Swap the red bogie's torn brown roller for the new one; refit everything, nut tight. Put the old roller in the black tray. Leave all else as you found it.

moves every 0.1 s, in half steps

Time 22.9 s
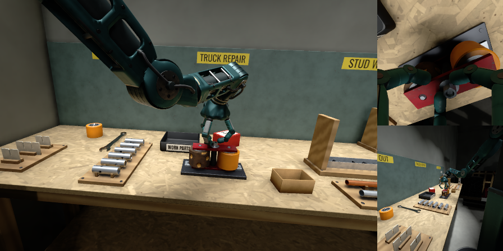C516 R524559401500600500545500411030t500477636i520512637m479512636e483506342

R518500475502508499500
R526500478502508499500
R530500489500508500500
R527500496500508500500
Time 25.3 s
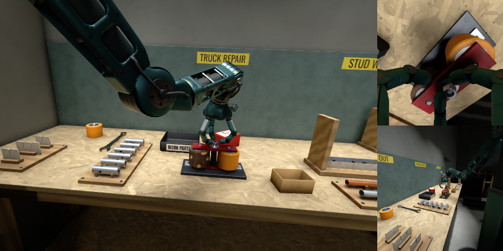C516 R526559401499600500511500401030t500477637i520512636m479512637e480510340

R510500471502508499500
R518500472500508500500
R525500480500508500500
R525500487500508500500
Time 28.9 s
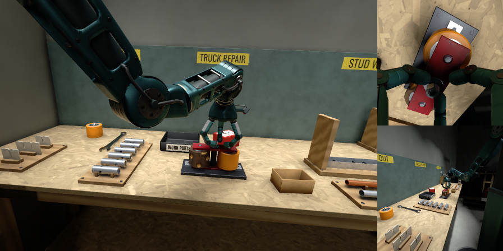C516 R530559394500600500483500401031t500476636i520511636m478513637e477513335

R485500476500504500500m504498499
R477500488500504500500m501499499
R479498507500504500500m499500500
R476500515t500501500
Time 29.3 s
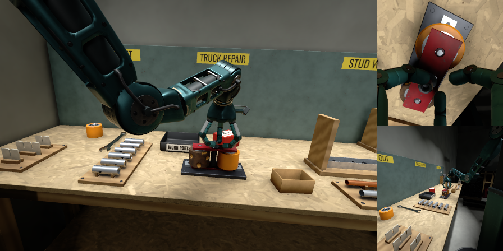C516 R528558392500600501480501402030t500475637i520511636m481511636e474516333

R468502511498502501500t500503499
R467502498498504501500
R470500491500504500500t500504499
R477500503500504500500
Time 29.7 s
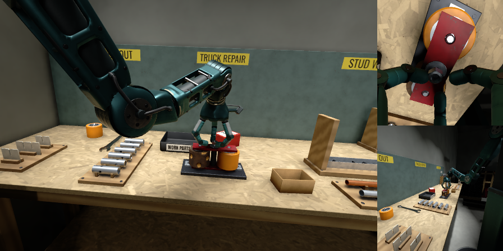C516 R522558393500600500477500403031t500474638i520511636m480512636e471518332

R487500521t500505498
R505500525500504500500t500502499
R519500513500504500500t500499500
R523500512500504500500
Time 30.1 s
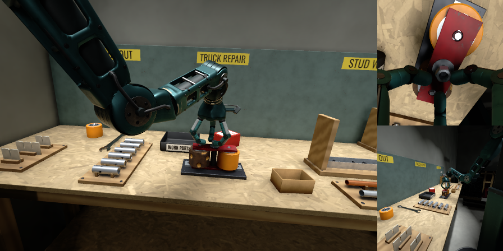C516 R521559396500600500474500403029t500478636i521512636m480512636e471517335

R522500521
R514500527500502500500
R507498528502504499500
R516498513502504499500
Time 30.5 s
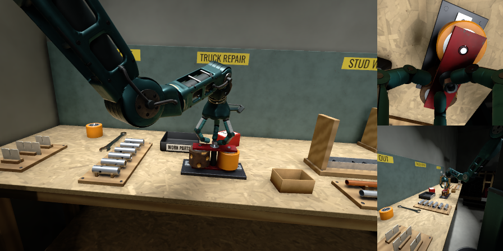C516 R525559400500600500473500404031t500477636i522513637m480512636e474514338

R527500496500504500500
R519500485500504500500
R501500479500504500500
R497500468500504500500
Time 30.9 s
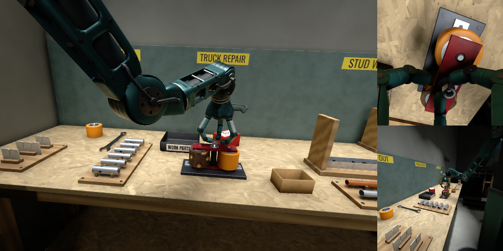C516 R528558400500600500469500405030t500477636i520511636m478512637e475513338

R505500465500504500500
R516500472m502499499
R519500479500502500500m503498499
R502500480500504500500
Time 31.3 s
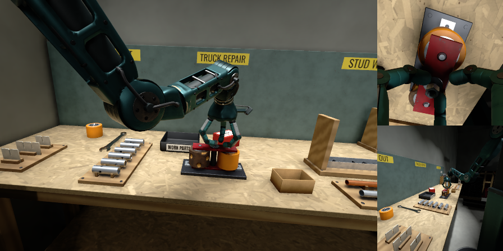C516 R530558393500600500467500406031t500477636i520511636m478513637e475515335

R481500480500504500500m504498499
R475502492500504500500m501499499
R480500511500504500500m499500500
R478500518498504501500
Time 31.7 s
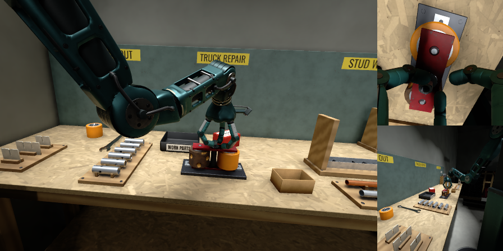C516 R527558391500600501464501407029t500476637i520511636m481511636e472517333

R469500515498502501500
R466502502498502501500
R468502495500504500500t500503499
R479500509500504500500
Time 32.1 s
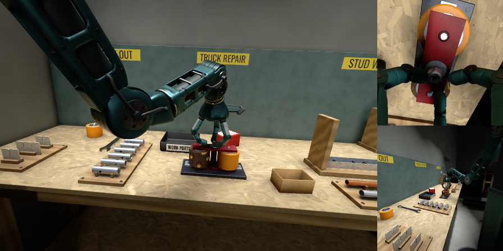C516 R521558394500600500461500408031t500474637i520511636m480512636e469518333

R492500525500504500500t500504498
R509500524t500502499
R520502509500504500500t500499500
R526498507500504500500
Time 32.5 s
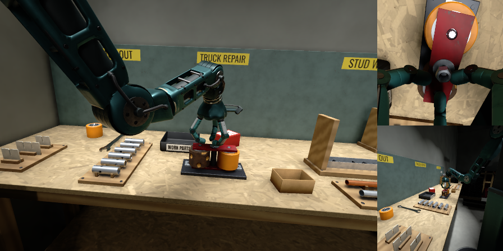C516 R522558397500600500459500409030t500478636i521512637m480512636e470517335

R524500514500504500500
R515500521
R509500524500504500500
R518498509
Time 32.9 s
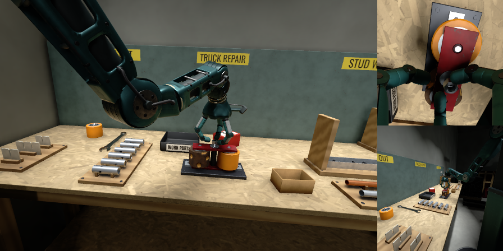C516 R526558401500600500456500410031t500477636i521512637m480512636e473514339

R526500491500504500500
R516500479502504499500
R495498478500504500500
R481500477
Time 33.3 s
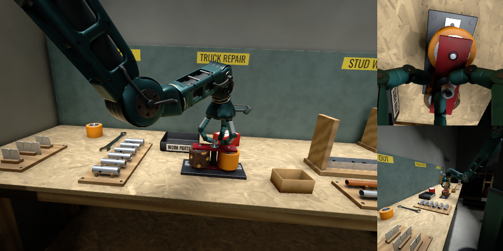C516 R528558398500600500454500411031t500477636i520511636m478513637e474514337

R479500481
R485500489
R495500497500500500500
hold
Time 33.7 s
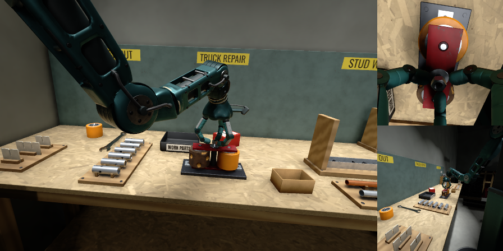C516 R525558396500600500453500412030t500477636i520511636m480512636e471516335

hold
Rt500503500i498499500m502499500
R500500500t500505500i496498500m504497500
Ri496498500
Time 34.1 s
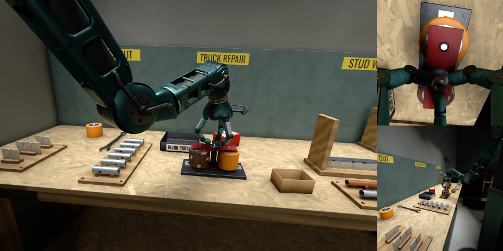C516 R525558396500600500453500412026t500479636i518511636m481511637e471516335

Rt500504500i496498500m504497500
Rt500503500i496498500m504497500
Rt500503500i496498500m504497500
Rt500499500i496498500m502499500
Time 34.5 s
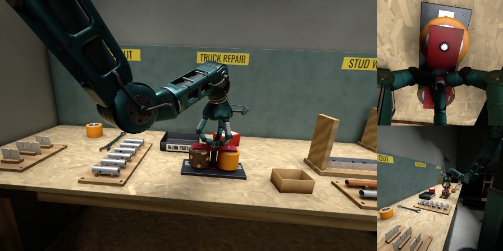C516 R525558396500600500453500412016t500483637i514508637m486508637e471516335

R500500500500496500500t500503498i495497497m505497497
R500500500500478500500t500511492i486492488m515491487
R500500500500458500500t500515489i482489483m520489482
R502500499500436500500t500513491m518489484
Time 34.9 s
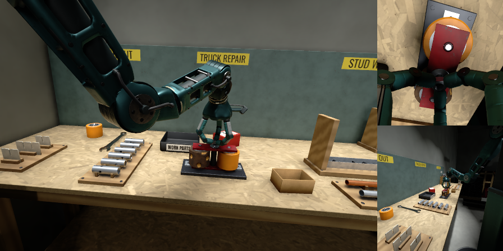C516 R525558396500600500468500405014t500484635i512507636m487508636e473516335

R502500499500422500500t500514490i481489483m519489483
R500498500500416500500t500516488i479488480m522487480
R500496500501414502500t500518486i477487477m524486477
R500496500501412502500i476486476m525486476
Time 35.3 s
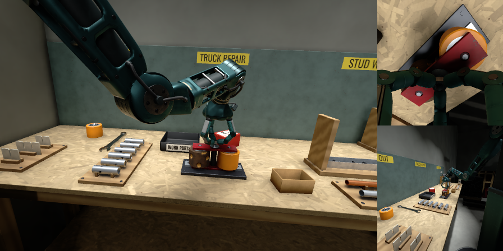C516 R525558396500600500527500404013t500484635i512507636m487508636e480511337

R500498500500414500500
R500498500500414500500
R500498500500416500500
R501498502500428500500
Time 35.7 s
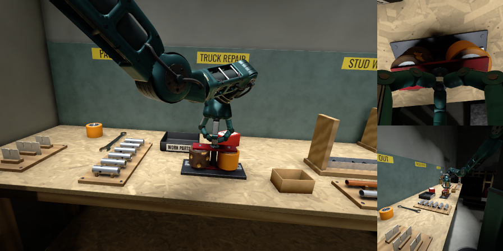C516 R525558396500600500578500438013t500484635i512507636m487508636e488502343

R501498502500444500500
R500498500500468500500
Rt500517487i478487478m523486477
Rt500514490i481489483m519488482
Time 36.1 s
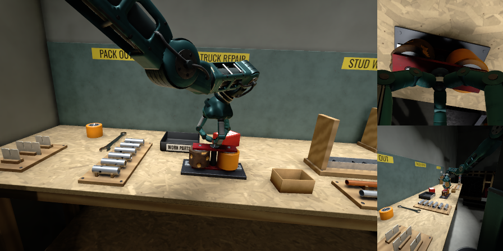C516 R525557396500600500592500461013t500484635i512507636m487508636e491496347

Rt500513491i482490484m518489484
R502496499m518489484
R503486497500504500500m518489484
R504474492500510500500
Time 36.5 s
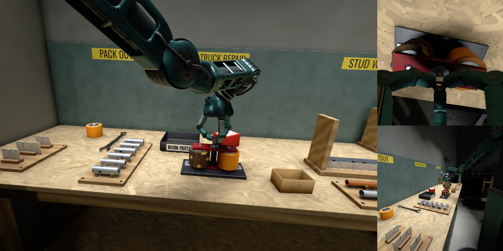C516 R526555396500600500591500459013t500484635i512507636m487508636e491497346

R508474481500528500500
R513482469500544500500
R517490458501556502500
R520496455500562500500
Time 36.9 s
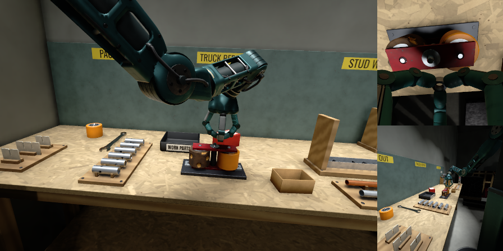C516 R529552388500600500572501431013t500484635i512507636m487508636e489503340

R520500455500564500500i481489483m519488483
R520502455500564500500t500516489i479488480m521487480
R520500455500564500500t500517487i477486477m523486477
R520500455500564500500t500518486i476486475m524485475
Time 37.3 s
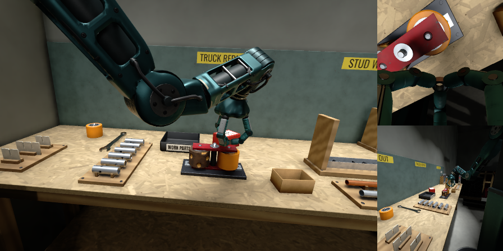C516 R533552379500600501533501406013t500484635i512507636m487508636e485511331

R520500455500564500500m524485475
R520500455500564500500m524485475
R520502455499564498500
R518506456497562500500
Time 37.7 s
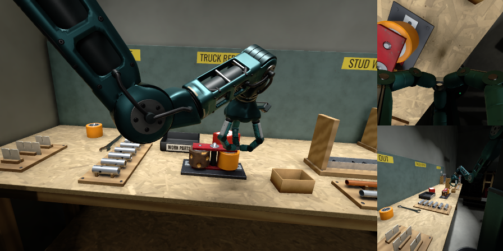C516 R537552371500600501492501400013t500484635i512507636m487508636e480516324

R517522458500558500500
R516544463500552500500
R511574475500536500500
R504594489499516498500t500516488i478487478m522486478
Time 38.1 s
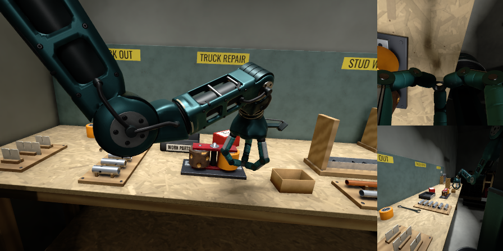C516 R540564363499600501455500411013t500484635i512507636m487508636e475520320

R500598497499504498500t500518486i476486475m524485475
R500588500m524485475
R498566501m524485475
R498544501m524485475
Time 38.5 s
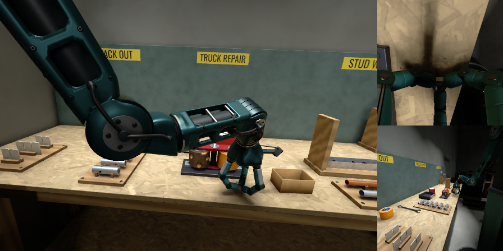C516 R540580363500600500455500411013t500484635i512507636m487508636e472521319

R500530500t500517487i478487477m523486477
R500522500t500514491i481489483m519488483
R500512500t500513492i482489484m518488484
Ri482489484m518488484
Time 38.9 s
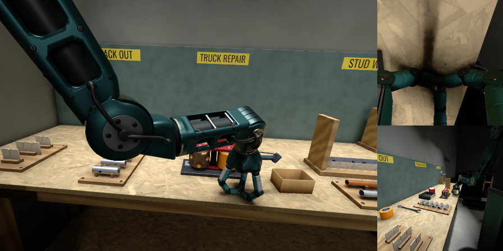C516 R540584363500600500455500411013t500484636i512507636m487508636e473521319

Rt500514490i481489482m519488482
Rt500513492i482489484m518488484
Rt500510494i486491489m514491489
Rt500503498i495497497m505497497
Rt500499500i501500500m500500501
Rt500498500m499501500
Rt500498500i502501500m498501500
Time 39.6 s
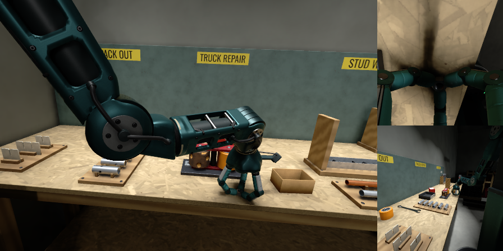C516 R540584363500600500455500411017t500482636i514508636m486508637e472521319

Rt500498500i502501500m498501500
R500498500t500495500i506503500m495503500
R500480500t500495500i506503500m493504500
R500458500m495503500
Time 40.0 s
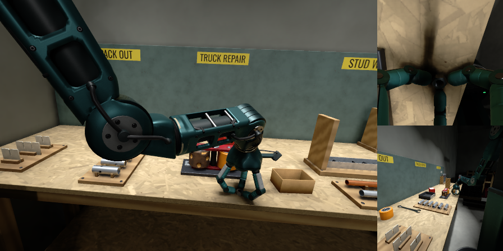C516 R540583363500600500455500411026t500478636i518511636m481511636e472521319

R500432500m498501500
R500410500
R500396503
R496396508500498500500
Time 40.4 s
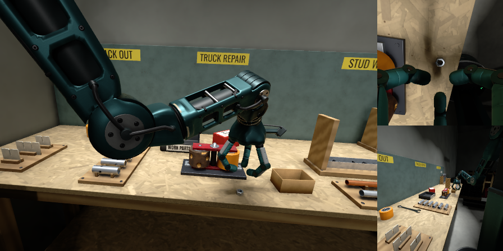C516 R540565363501600500455501411030t500476636i520512636m479512636e473520319

R484410528498488501500
R471430553498478501500
R459460573500470503500
R455484581501468502500
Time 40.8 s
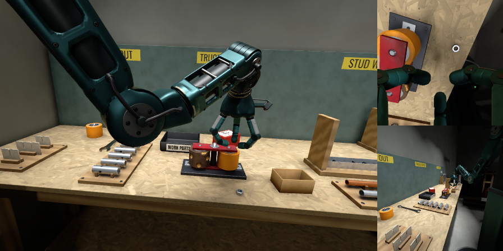C516 R533550375500600500471500404031t500476636i520512636m479512636e476518325

R455496578500468500500
R460498571500472500500
R469500554500478500500
R481500536501486502500
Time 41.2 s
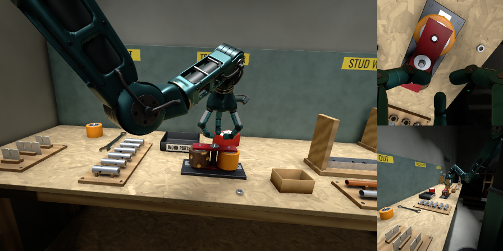C516 R526549388500600500489500401031t500476636i520512636m479512636e475516332

R490500516501494502500
R497500505
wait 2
Rt500500501i500500501
Rt500493507i506503507m494503507
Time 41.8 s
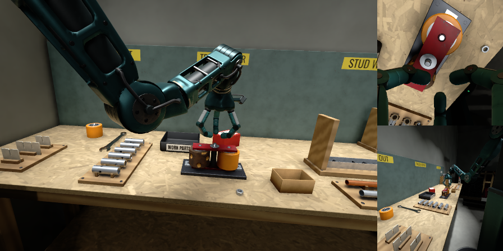C516 R525549390500600500490500400031t500476637i521512637m479512637e475515333

Rt500478515i522513516m478513516
Rt500456516i537521516m463521516
Rt500453509i543525508m457525508
hold
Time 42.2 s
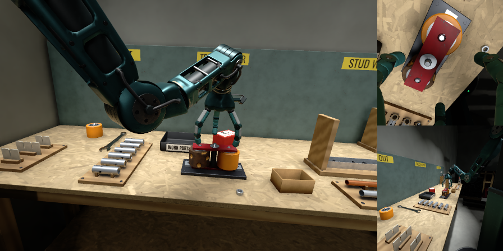C516 R525550390500600500490500400114t500434655i556532655m443533655e475515333

Rt500482498i517510498m484510498
Rt500492498i506504498
hold
hold
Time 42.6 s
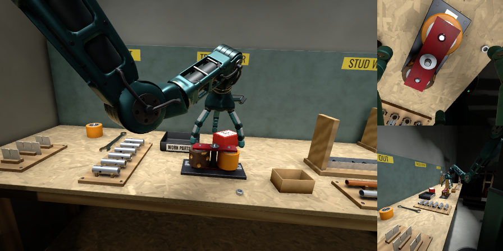C516 R525550390500600500490500400148t500416652i573542653m427542653e475515333

Rt500507500i496498499m503498499
Ri484491504m515492504
Ri477487505m523487505
Rt500507500i477487503m523487504
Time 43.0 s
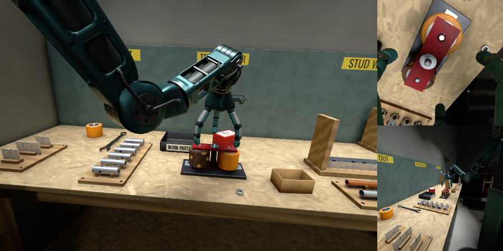C516 R525550390500600500490500400119t500424653i555532656m444532657e475515333

Rt500507500i477487501m523487501
Rt500508500i477487499m523487499
Rt500509500i478488497m522487497
Ri480489496m521488495
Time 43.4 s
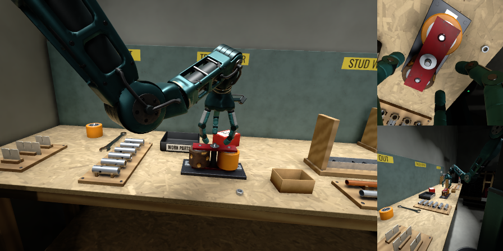C516 R525550390500600500490500400075t500433653i531518656m469518656e475515333

Rt500503500i487492497m514492496
hold
hold
hold
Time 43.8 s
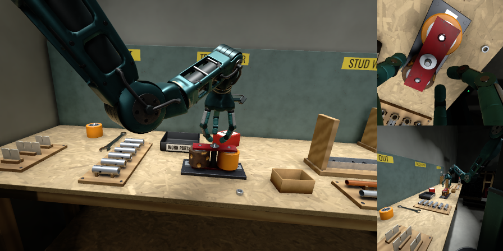C516 R525550390500600500490500400053t500436653i518510653m482510653e475515333

R500518500
R502534499500498500500
R500542497
R500538500
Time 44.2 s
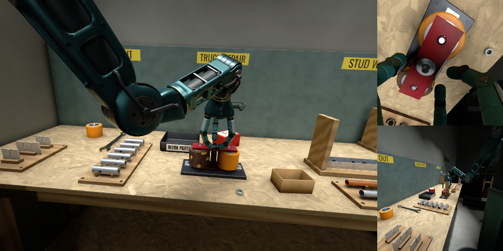C516 R525555390499600500491500400053t500436653i518510653m482510653e474516332

R500532500
R500524500
R500514500
R500504500
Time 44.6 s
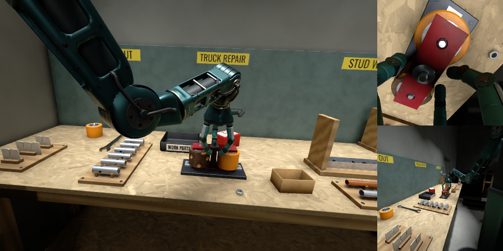C516 R525561390500600500491500400053t500436653i518510653m482510653e473517331

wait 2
Rt500507500i497498500m503499500
Rt500509500i495497500m504497500
Ri495497500m504497500
Rt500505500i495497500m505497500
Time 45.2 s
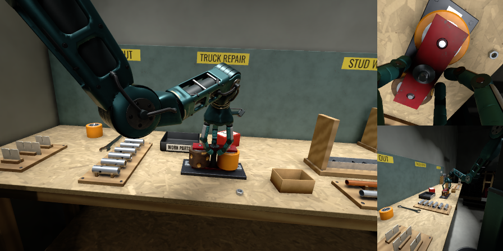C516 R525561390500600500491500400042t500444653i514508653m486508653e473517331

Rt500505500i495497500m505497500
Rt500499500i495497500m505497500
Ri494497500m505497500
Ri494497499m505497499
